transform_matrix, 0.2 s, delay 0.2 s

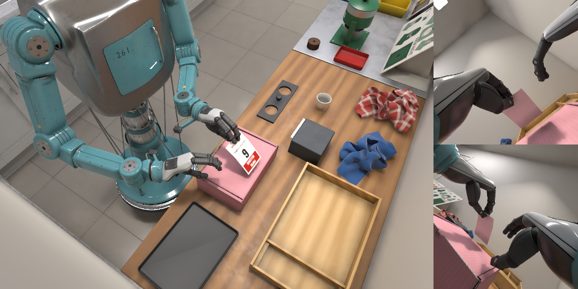R 530 -114 139, 64 53 -55, 42 35 84, 60, tips 15 10 125, 21 84 125, 4 84 125. L 532 -6 176, 90 -4 -43, -42 2 -91, 0, tips 15 -40 123, 21 -51 125, 5 -51 125. Base. Camera 827 -439 909, -36 43 -82, 78 63 -1
right matrix: -0.637 0.423 0.645 0.530 0.771 0.347 0.534 -0.114 0.002 0.837 -0.547 0.139; gripper: 0.060; thumb: 0.015 0.010 0.125; index: 0.021 0.084 0.125; middle: 0.004 0.084 0.125
left matrix: -0.040 -0.425 0.904 0.532 -0.999 0.016 -0.037 -0.006 0.001 -0.905 -0.425 0.176; gripper: 0.000; thumb: 0.015 -0.040 0.123; index: 0.021 -0.051 0.125; middle: 0.005 -0.051 0.125
base: 0.000 0.000 0.000

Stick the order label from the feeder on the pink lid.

right matrix: -0.637 0.423 0.644 0.530 0.771 0.347 0.534 -0.115 0.003 0.837 -0.547 0.139; thumb: 0.016 0.010 0.125
left matrix: -0.009 -0.419 0.908 0.530 -1.000 -0.002 -0.011 -0.007 0.007 -0.908 -0.419 0.164; thumb: 0.016 -0.049 0.120; index: 0.020 -0.044 0.122; middle: 0.005 -0.048 0.124
